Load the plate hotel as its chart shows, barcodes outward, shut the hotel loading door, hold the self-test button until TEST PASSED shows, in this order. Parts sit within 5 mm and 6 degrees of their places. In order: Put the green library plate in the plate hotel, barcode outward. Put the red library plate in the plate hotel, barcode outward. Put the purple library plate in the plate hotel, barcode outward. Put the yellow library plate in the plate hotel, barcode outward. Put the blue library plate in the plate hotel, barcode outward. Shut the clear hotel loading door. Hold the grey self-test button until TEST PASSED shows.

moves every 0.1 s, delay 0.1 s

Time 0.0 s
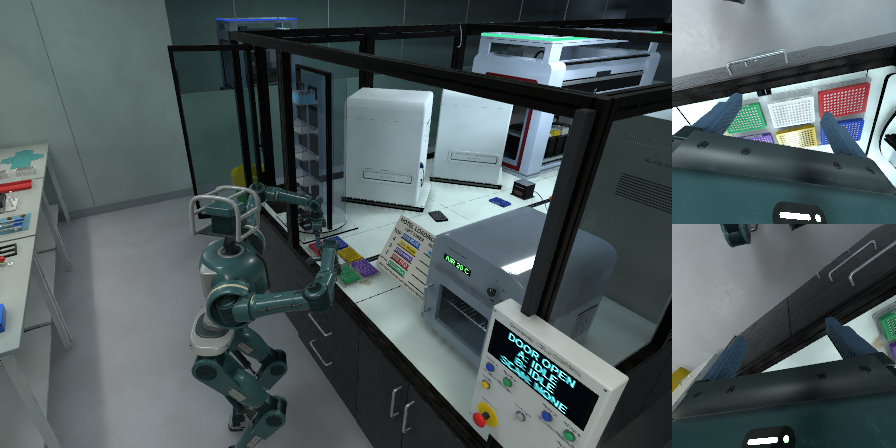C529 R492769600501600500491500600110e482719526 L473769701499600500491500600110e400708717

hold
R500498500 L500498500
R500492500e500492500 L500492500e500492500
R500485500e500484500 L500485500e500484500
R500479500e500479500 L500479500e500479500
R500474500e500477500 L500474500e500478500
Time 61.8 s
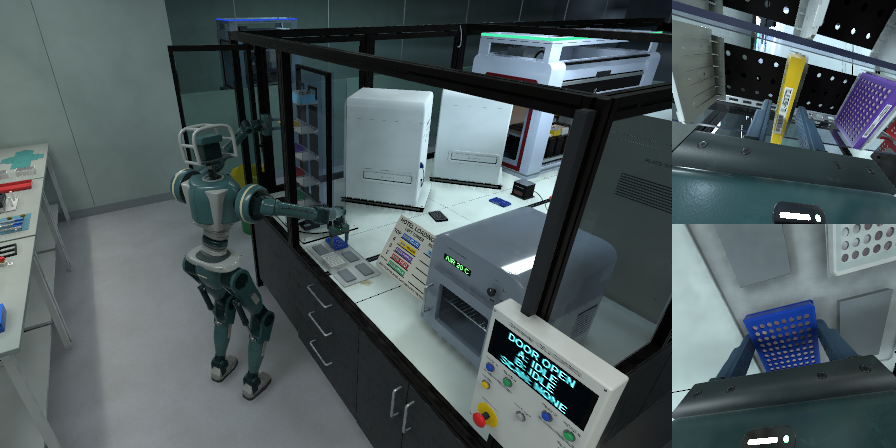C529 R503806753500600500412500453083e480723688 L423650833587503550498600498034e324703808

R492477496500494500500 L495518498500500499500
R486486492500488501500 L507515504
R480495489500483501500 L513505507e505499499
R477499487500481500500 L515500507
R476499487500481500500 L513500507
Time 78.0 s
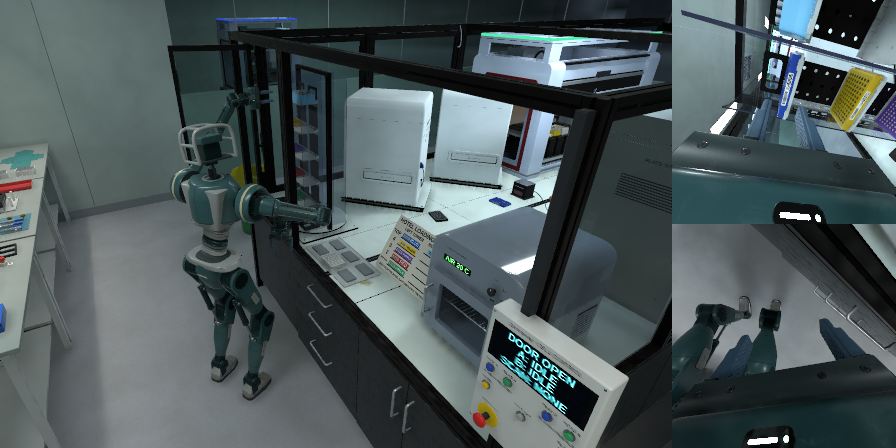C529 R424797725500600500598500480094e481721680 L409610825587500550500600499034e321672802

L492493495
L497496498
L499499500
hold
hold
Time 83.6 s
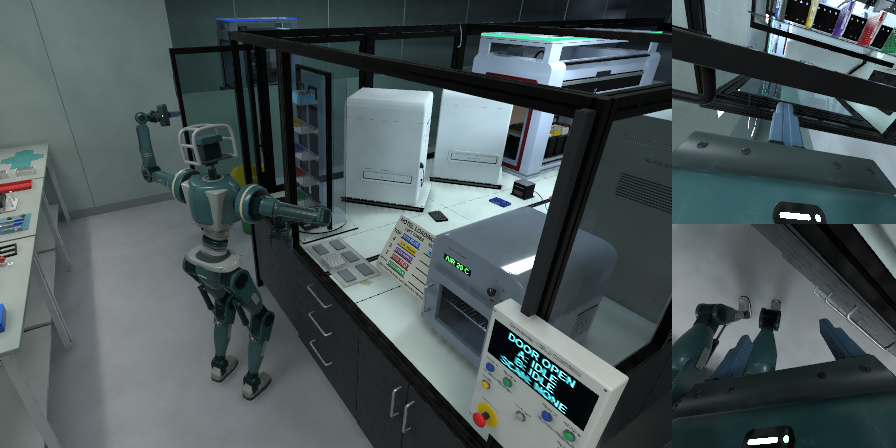C529 R424797725500600500598500480094e481721680 L287633822587500549500600500000e245707781

Le512500514
Le515501516
R505500501502502500460 L507500489500504500500e514502514
R514502502506505501460 L519500467500510500500e511503510
R524502500510508502460 L528499451500515500500e510503509
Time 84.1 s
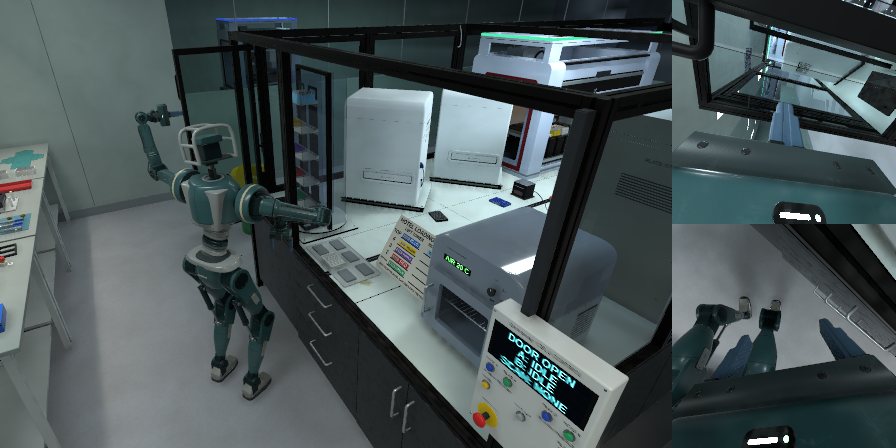C529 R425797725500600501598500479090e481721679 L288633821589500547500600500000e251707788

R534502497513510502460 L533499447500518500500
R539500491515512503460 L536500451500520500500
R542496485516512503460 L538500455500520500500
R541492478516512502460 L541499456500520500500
R538488472515512502460 L543499459501519500500
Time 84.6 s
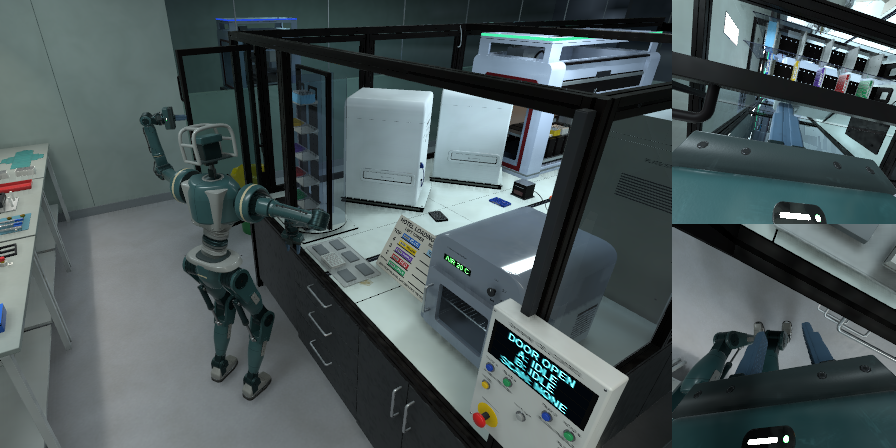C529 R443797722498597525592512463045e477711649 L305633796599500517500600500000e257708794

R532483467515513503464e458465437 L546500464500518500500
R527478466515513503500 L548500468500516500500
R521475467516512503500 L551500470500514499500e529494517
R515473468516512503500 L552500473500511499500
R512473472514512502500 L550500479500508500500
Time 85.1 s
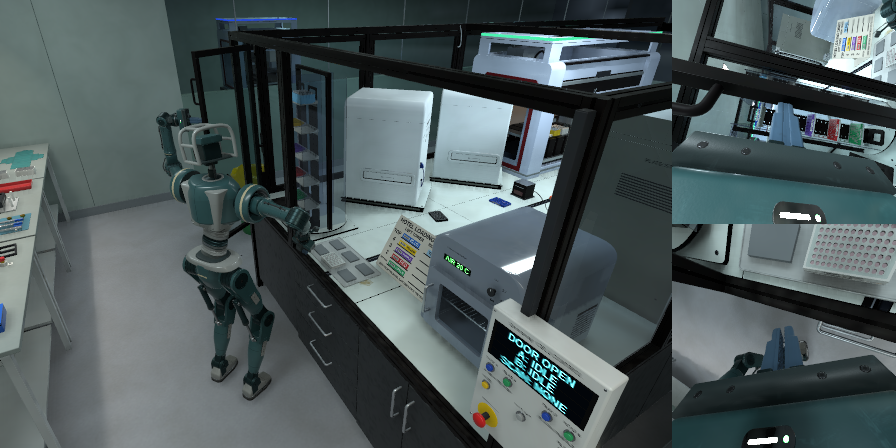C529 R459787704502586551581529449000e456691619 L330633777599500487500600500000e269706801

R509474478512511501500 L544500484500504500500
R506477484512509501500e497456521 L540500488500502499500
R504475485513510502500e494465517 L544500490500500499500
R503472485514511503500e487473510 L551499491500498500500
R507473483515512503500 L555500492500496500500
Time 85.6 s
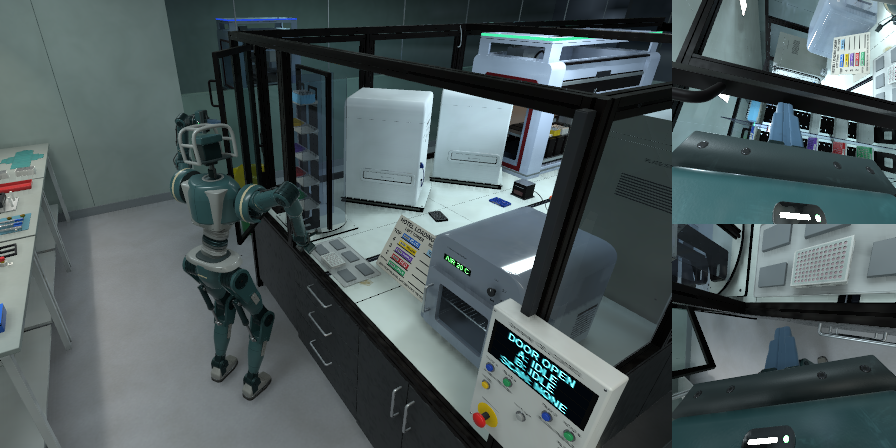C529 R463773693511572569569544443000e447666624 L355633769598500479500600500000e281700806

R512476482516512503500 L557500495500494500500
R517478479516512503500 L557500499500492500500
R520480477516512503500 L556500503500491499500
R522481475516512503500 L553500506500489499500
R522481475516512503500 L548500508500488500500
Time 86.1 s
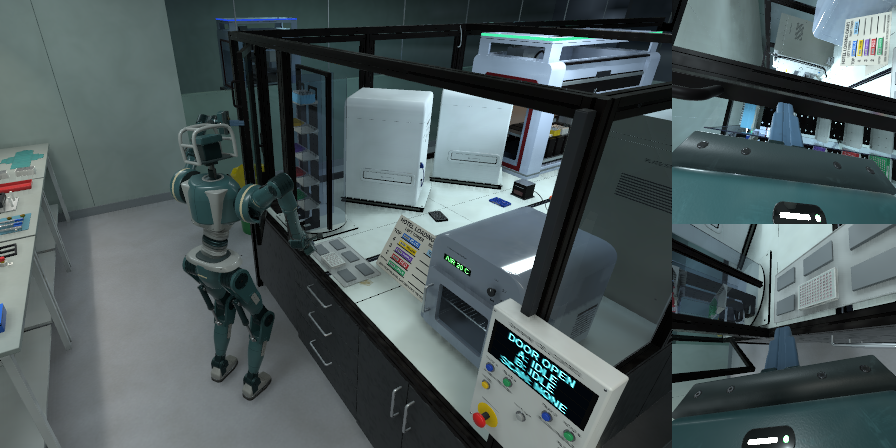C529 R470760682525551582554563444000e442659626 L385633767600500490500600500000e297689809

R521481475515512502500e492505490 L542499510500488500500
R521481474515513502500 L538499512500488499500
R520480474515512502500 L534500512500489499500
R520480473516512503500e499505496 L532500512500490500500
R520481473516512503500e506504500 L527500511500492500500
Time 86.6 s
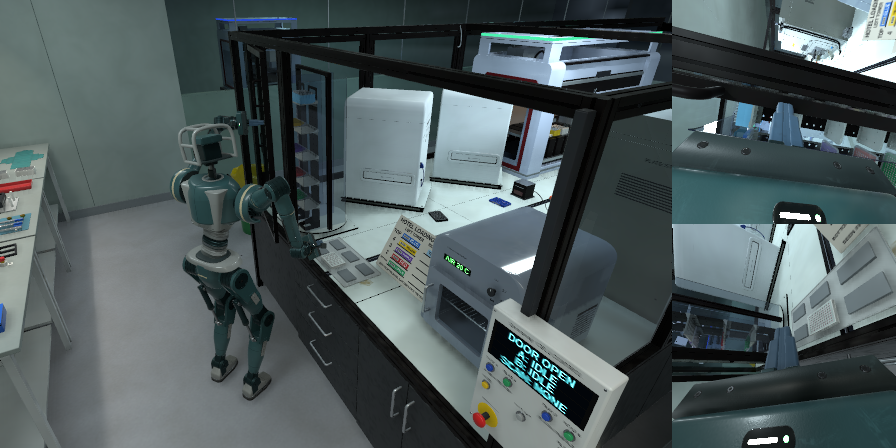C529 R481749668542529586539580454000e439661622 L407633771599500511500600500000e312681807

R520481472515513502500e508504502 L524500511500493500500
R520481471515513502500 L520500510500494500500
R519481471515512502500 L517500508500495500500
R519481470515512502500 L514499506500495500500
R519481470515513503500 L512500506500496500500
